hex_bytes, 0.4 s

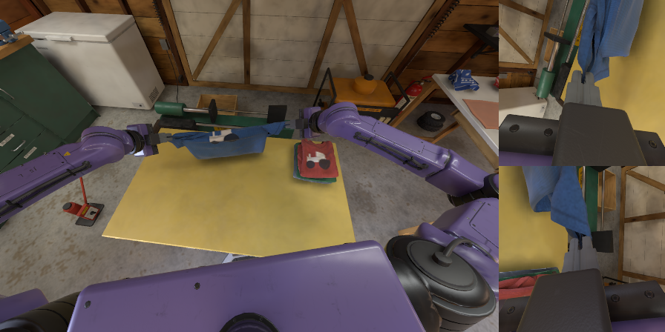R 155 452 470, -46 65 60, -10 -71 69, 3. L -298 452 406, 28 64 71, 10 72 -69, 4. Base. Head -8 58. Camera 684, 0 85 53, 100 0 0

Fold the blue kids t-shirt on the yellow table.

80D5BD7EB8957F5836F2180BA407EB76D8077B8F08800800800800800
